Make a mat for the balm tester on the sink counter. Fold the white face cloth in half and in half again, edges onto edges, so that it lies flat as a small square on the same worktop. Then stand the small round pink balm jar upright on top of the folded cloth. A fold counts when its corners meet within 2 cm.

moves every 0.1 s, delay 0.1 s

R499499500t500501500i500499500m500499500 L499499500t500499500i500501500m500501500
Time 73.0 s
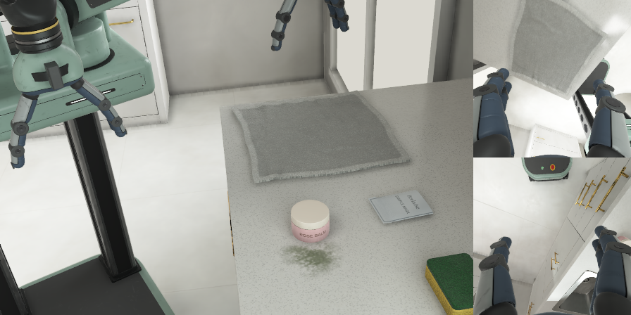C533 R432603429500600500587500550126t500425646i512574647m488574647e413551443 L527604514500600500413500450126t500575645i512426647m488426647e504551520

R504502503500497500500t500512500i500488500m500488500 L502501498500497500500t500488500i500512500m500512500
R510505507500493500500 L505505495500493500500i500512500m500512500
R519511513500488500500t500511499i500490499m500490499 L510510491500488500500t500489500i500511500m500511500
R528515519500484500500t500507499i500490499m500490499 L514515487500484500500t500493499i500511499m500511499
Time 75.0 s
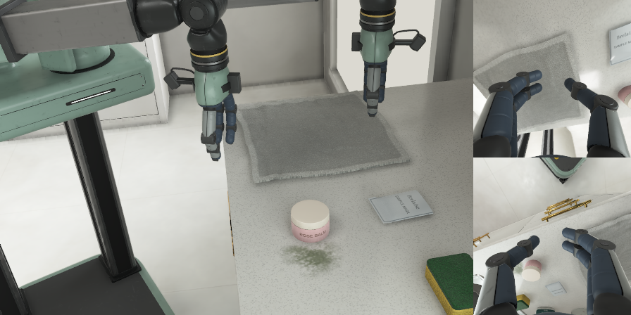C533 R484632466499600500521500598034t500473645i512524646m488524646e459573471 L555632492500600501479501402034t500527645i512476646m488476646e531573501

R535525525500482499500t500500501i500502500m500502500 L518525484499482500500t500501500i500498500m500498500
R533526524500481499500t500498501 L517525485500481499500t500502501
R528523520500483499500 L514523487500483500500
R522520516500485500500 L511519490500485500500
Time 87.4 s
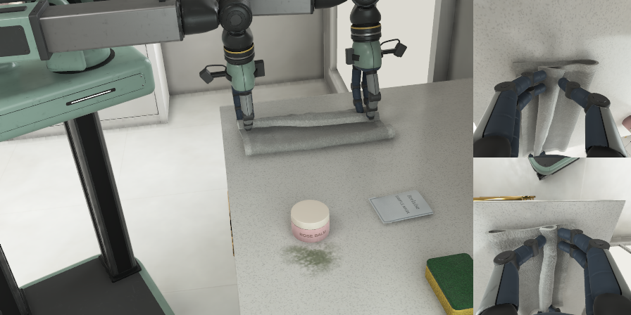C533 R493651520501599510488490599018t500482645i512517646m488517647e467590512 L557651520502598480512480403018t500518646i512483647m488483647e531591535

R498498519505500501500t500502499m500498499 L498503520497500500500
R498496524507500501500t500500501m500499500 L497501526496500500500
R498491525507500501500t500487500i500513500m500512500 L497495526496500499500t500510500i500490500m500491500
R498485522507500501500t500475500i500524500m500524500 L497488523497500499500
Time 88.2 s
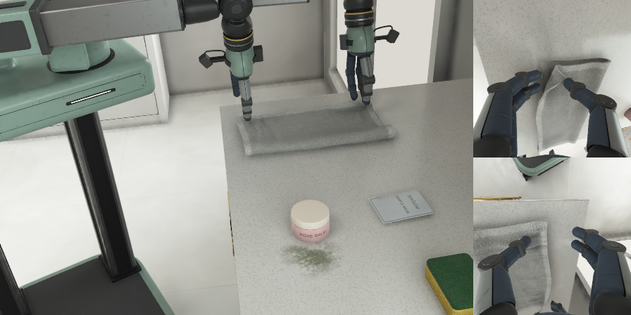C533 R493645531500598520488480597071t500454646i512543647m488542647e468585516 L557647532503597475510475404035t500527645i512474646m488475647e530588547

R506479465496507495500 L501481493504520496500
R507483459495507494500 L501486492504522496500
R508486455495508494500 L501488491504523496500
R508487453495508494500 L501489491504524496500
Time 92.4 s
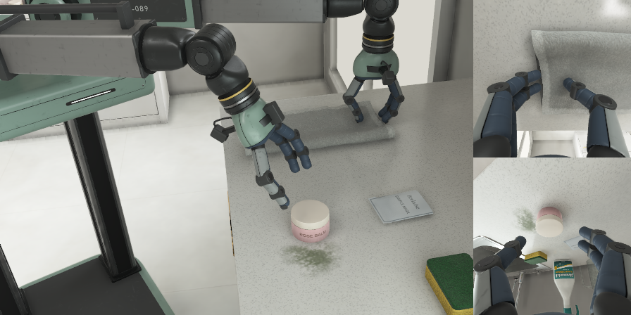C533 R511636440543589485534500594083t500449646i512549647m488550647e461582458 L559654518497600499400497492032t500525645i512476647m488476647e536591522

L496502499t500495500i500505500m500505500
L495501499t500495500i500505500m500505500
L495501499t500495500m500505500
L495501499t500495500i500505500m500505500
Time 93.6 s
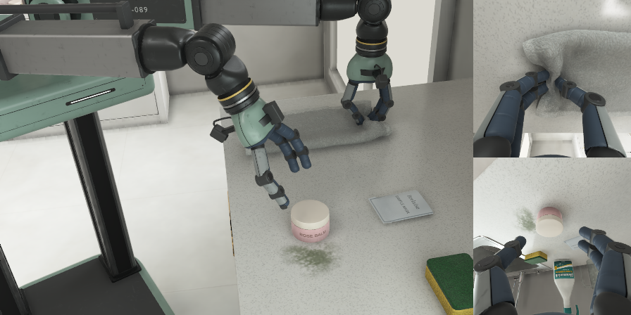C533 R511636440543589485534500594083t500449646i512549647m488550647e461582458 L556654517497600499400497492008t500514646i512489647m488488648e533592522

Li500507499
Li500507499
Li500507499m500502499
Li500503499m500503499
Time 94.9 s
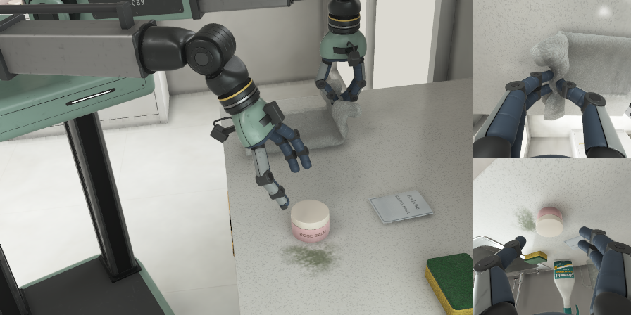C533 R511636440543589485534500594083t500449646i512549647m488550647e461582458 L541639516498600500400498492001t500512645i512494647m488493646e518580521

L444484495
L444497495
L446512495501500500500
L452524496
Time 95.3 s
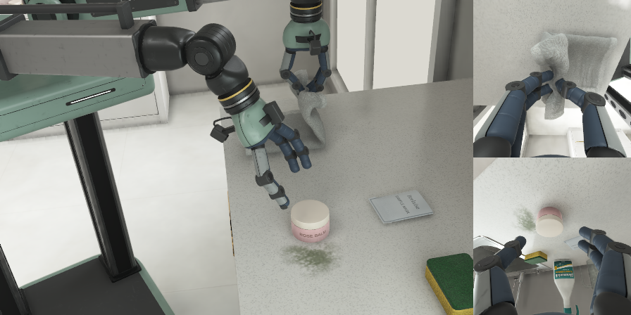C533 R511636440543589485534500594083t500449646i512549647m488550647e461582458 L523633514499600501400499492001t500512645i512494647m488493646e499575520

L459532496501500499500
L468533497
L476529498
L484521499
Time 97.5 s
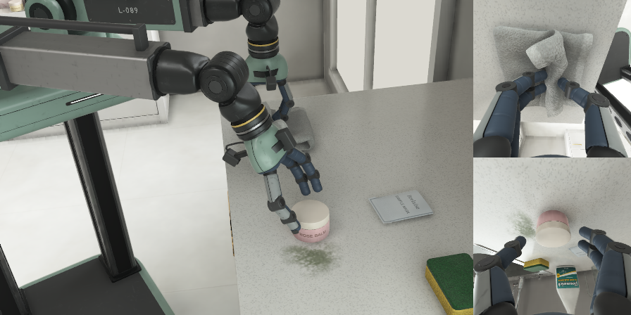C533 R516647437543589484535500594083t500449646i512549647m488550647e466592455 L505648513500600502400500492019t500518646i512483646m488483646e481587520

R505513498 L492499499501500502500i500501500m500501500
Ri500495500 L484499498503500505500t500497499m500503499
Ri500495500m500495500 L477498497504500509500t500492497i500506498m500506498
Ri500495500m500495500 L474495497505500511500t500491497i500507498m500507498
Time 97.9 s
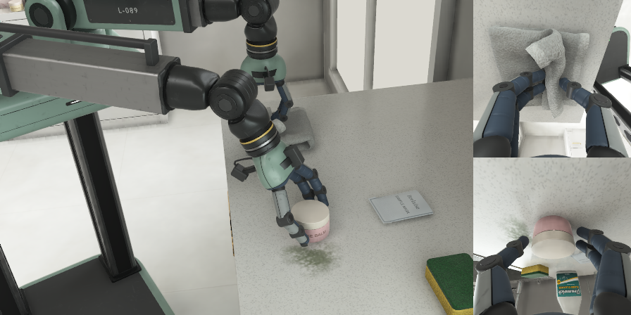C533 R518653436543589484535500594074t500455646i512545647m488546647e468597454 L503648513498600503400498492021t500519645i512482646m488482646e480587520

Ri500495500m500495500 L475489497504500511500t500497499i500502499m500502499
Rt500502500i500495500m500495500 L480481499503500509500t500508501i500493501m500493501
Rt500504500i500495500m500495500 L489471503t500514503i500488502m500488502
Rt500504500i500495500m500495500 L499462510500500501500t500512502m500489501
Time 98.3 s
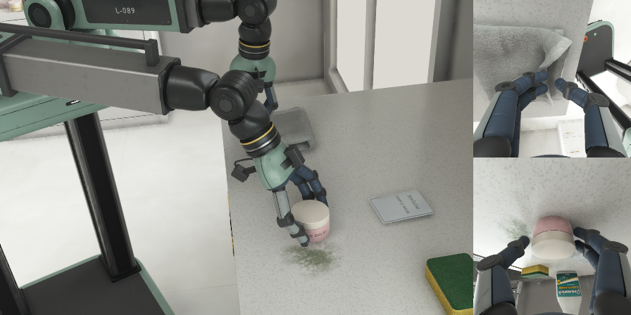C533 R518653436543589484535500594068t500455646i512540647m488541647e468597454 L495645512487599508401487492013t500515643i512485645m488485645e480586517

Rt500505500i500495500m500495500 L510459525498500498500i500493501m500493501
Rt500505500i500495500m500495500 L519462541497500495500t500503500i500497500
Rt500505500i500495500m500495500 L525472554496500494500
Rt500500499i500499500m500495500 L527480560496500493500
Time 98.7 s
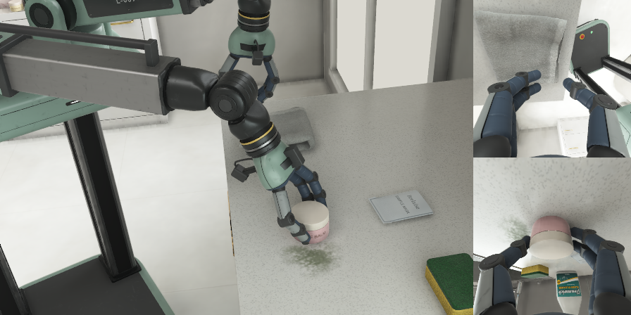C533 R518653436543589484535500594058t500460646i512535647m488535647e468597454 L497633519487599506401488492035t500526645i512475647m488474647e481576523

Rt500499500m500499500 L526488560496500493500
Rt500506499i500496499m500497499 L524493557496500493500
Rt500513499i500492499m500494499 L520495547497500493500
R499498500t500517497i500489498m500491498 L515495536497500494500
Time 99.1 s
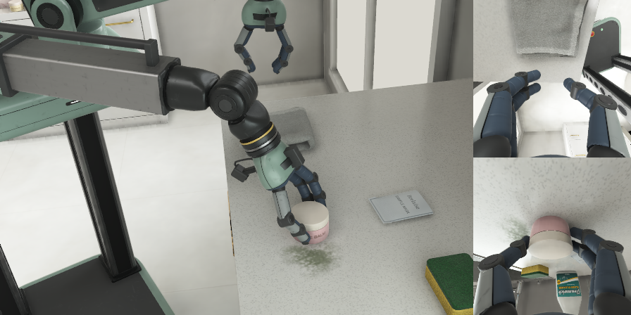C533 R518653436543589484535500594056t500460646i512534647m488533647e468597454 L506628538495600501400495493036t500527645i512474646m488474647e484572540

R499493500t500515497m500490498 L509496521
R499486500i500488498m500489498
R499476501
R499469504
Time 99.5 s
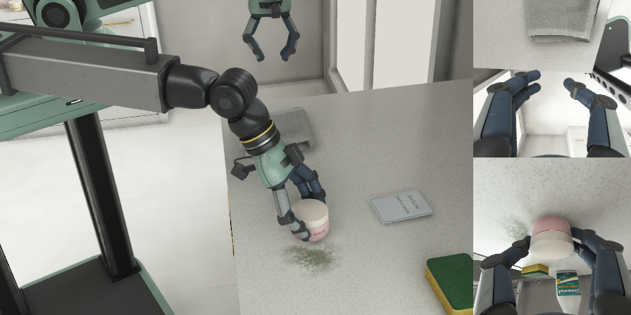C533 R518651436543589484535500594053t500463645i512534647m488532647e468596454 L510627548500600498400499493036t500527645i512474646m488474647e485571549

R498465507500499500500
R498467508
R498477506
R498487503
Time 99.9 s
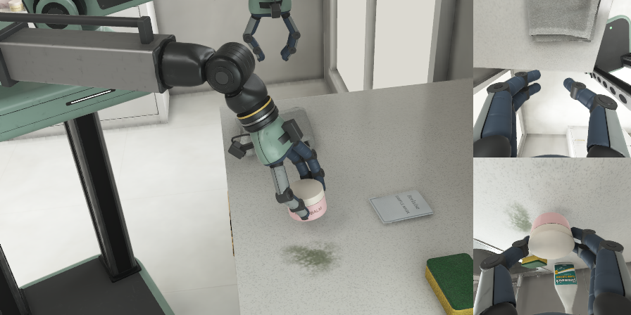C533 R518641438543589485534500594052t500463645i512534647m488530646e468587456 L510627548500600498400500493036t500527645i512474646m488474647e485571549

L499499500
hold
hold
hold
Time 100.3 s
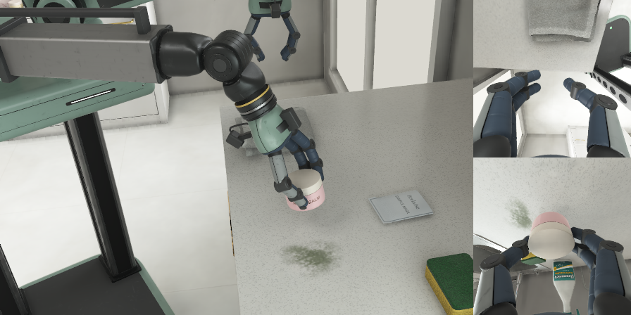C533 R517638439543589485534500594052t500463645i512534647m488530646e467584457 L510627548500600498400500493036t500527645i512474646m488474647e485571549

R498499511500498500500
R496498523500496500500
R493498540500493500500
R491497550500492500500
R490497558500490500500
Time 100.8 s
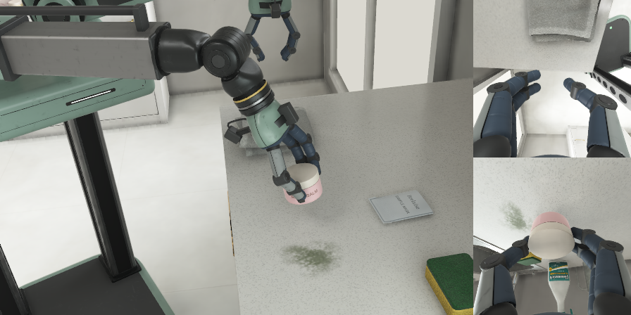C533 R517638445544589486530500595052t500463645i512534647m488530646e466584461 L510627548500600498400500493036t500527645i512474646m488474647e485571549

R490496561500490500500
R490496563500490500500
R489496564500490500500
R489496565500489500500
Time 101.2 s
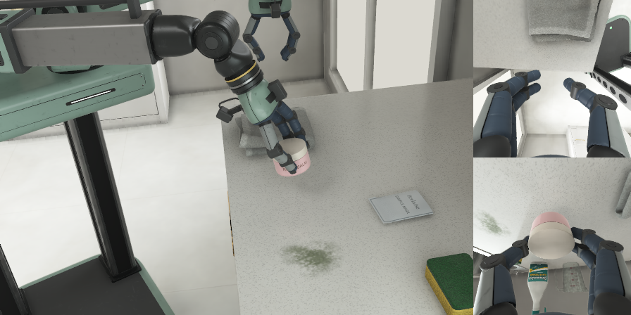C533 R514637465545589491520500598052t500463645i512534647m488530646e462584476 L510627548500600498400500493036t500527645i512474646m488474647e485571549

R489497565501489500500i500487498m500492499
R490497564501488500500
R490498564501487500500
R490502563500488500500
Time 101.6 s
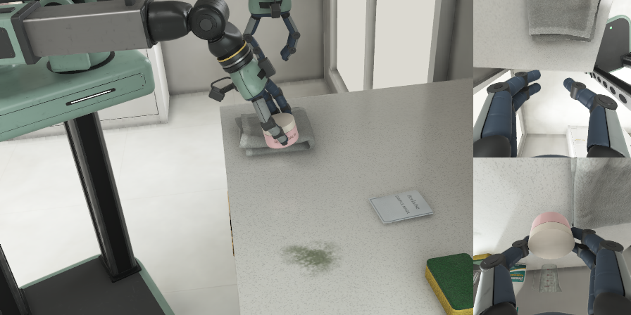C533 R510637487546589497507500600052t500463645i512534647m488530647e457583492 L510627548500600498400500493036t500527645i512474646m488474647e485571549

R490508560500491500500
R491518550
R493526536
R495528521
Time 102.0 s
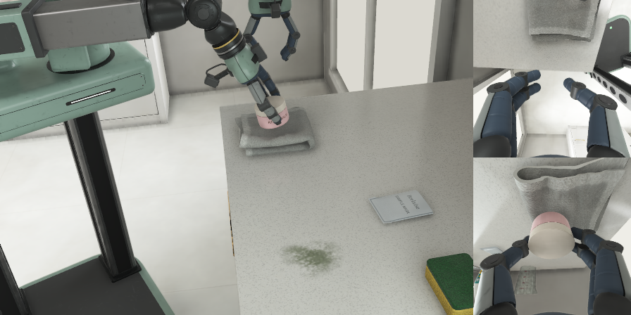C533 R507639507546589501496500600052t500463645i512534647m488530647e454585506 L510627548500600498400500493036t500527645i512474646m488474647e485571549

R497524510t500510498i500490498m500494498
R498515503t500503500i500496500m500498500
Rt500499500i500501500m500501500
R499502500t500497500i500503500m500503500
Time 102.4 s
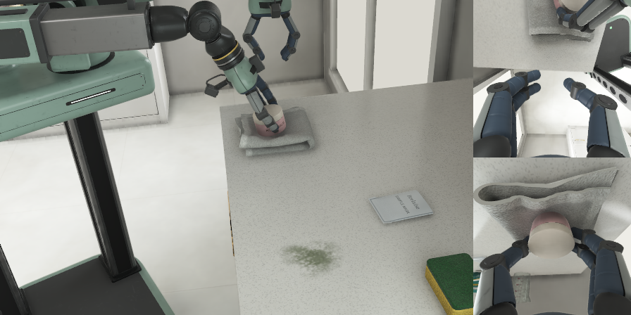C533 R506648513546589502496500600053t500463645i512534647m488530647e453592511 L510627548500600498400500493036t500527645i512474646m488474647e485571549

Rt500496500i500505500m500505500
Rt500488500i500512500m500517500
Ri500510500m500514500
Rt500495500i500506500m500509500
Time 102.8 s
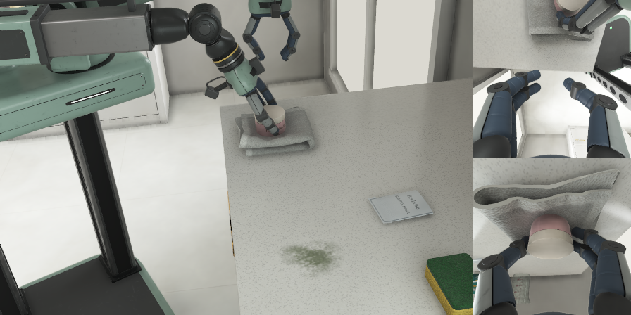C533 R506648513546589502496500600064t500457645i512540647m488537647e453593511 L510627548500600498400500493036t500527645i512474646m488474647e485571549

Rt500501500
Rt500502500
R499497499t500497500i500505500m500505500
R497490499
R493480499
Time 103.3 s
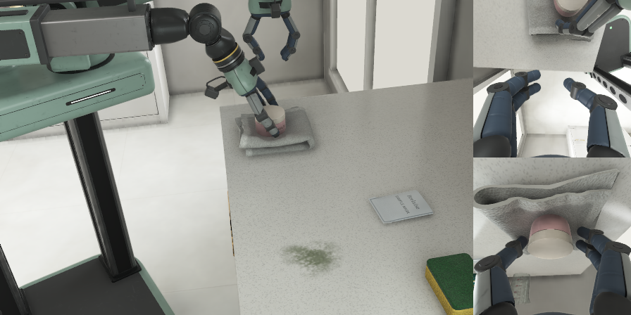C533 R506648513546589502496500600080t500451646i512548647m488548647e453593511 L510627548500600498400500493036t500527645i512474646m488474647e485571549

R489467499
R486458498
R485453498
R485453498
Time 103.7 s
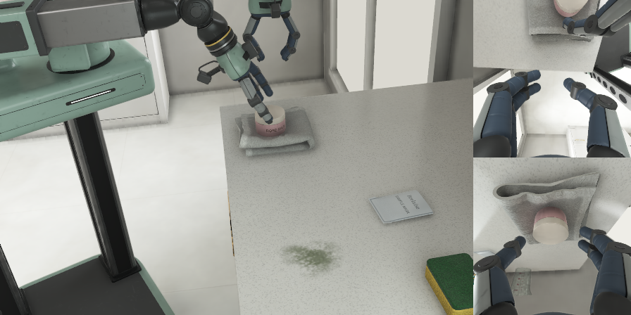C533 R503638513546589502496500600084t500449646i512550647m488550647e450586511 L510627548500600498400500493036t500527645i512474646m488474647e485571549

R487457499
R489465499
R493477499
hold
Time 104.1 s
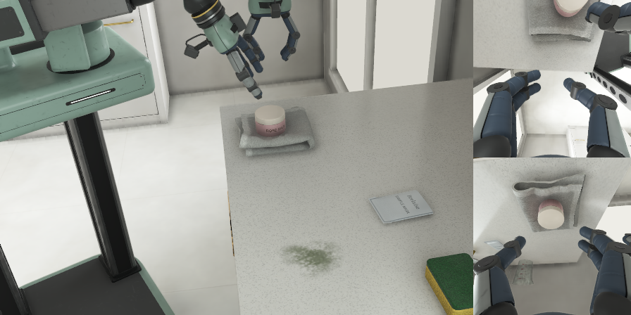C533 R499624513546589502496500600084t500449645i512550647m488550647e446574510 L510627548500600498400500493036t500527645i512474646m488474647e485571549

hold
hold
hold
hold
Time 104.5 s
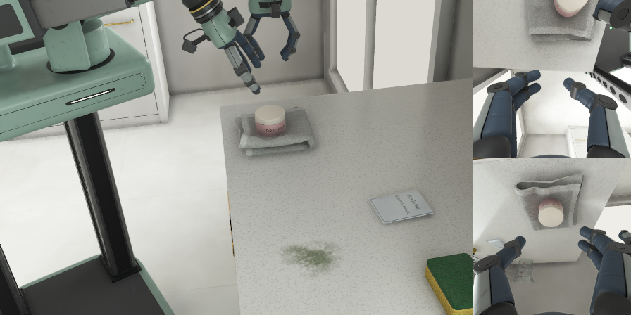C533 R498623513546589502496500600084t500449645i512550647m488550647e445572510 L510627548500600498400500493036t500527645i512474646m488474647e485571549

hold
hold
hold
hold
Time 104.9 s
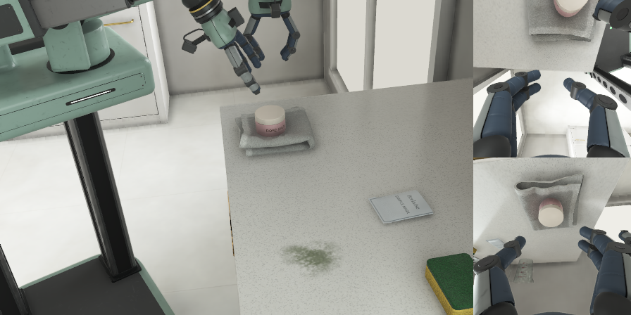C533 R498623513546589502496500600084t500449645i512550647m488550647e445572510 L510627548500600498400500493036t500527645i512474646m488474647e485571549

hold
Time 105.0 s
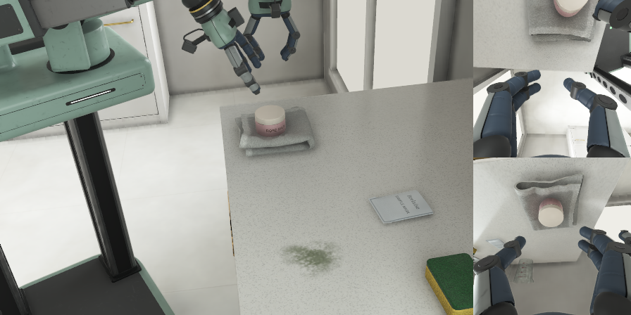C533 R498623513546589502496500600084t500449645i512550647m488550647e445572510 L510627548500600498400500493036t500527645i512474646m488474647e485571549

hold
hold
R499499499
done
